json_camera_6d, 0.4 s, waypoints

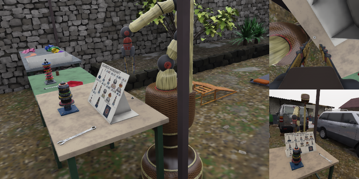R -33 -140 1654, 9 93 35, -99 6 10, 40. Base. Camera 670, -7 -93 -35
{"arm": {"position": [-0.033, -0.140, 1.654], "rotation": [-0.072, 0.356, -0.932, -0.993, 0.057, 0.099], "gripper": 0.040}, "base": [0.000, 0.000, 0.000]}

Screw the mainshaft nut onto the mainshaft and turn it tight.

{"arm": {"position": [-0.021, 0.018, 1.714], "rotation": [0.126, 0.341, -0.932, -0.988, 0.122, -0.089], "gripper": 0.040}, "base": [0.000, 0.000, 0.000]}
